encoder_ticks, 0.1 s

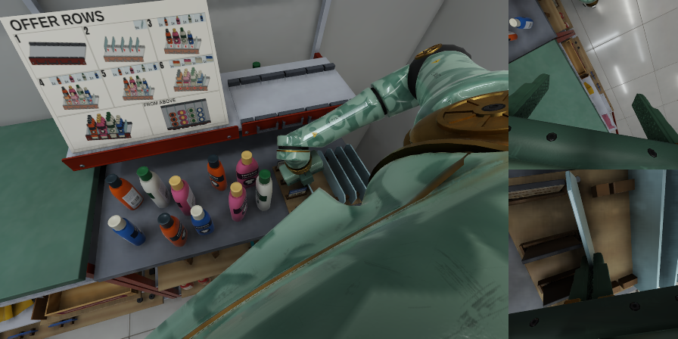R joints 55 68 -102 113 -158 90 57, 256 -407 843, -14 -33 -93, -37 -86 36, 3. L joints 168 67 -131 109 -113 142 -173, 325 379 1350, 1 1 -100, -43 90 0, 110. Torso joints 431. Base. Head -41 56. Camera 91 -46 1456, 42 -36 -83, -66 -75 0
2671,2821,889,3337,256,3077,2694,3,3958,2808,553,3283,765,3664,84,110,431,0,0,2048,1580,2691

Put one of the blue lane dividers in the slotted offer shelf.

2674,2831,892,3348,257,3077,2693,0,3959,2808,553,3283,765,3665,84,110,431,0,0,2048,1581,2691
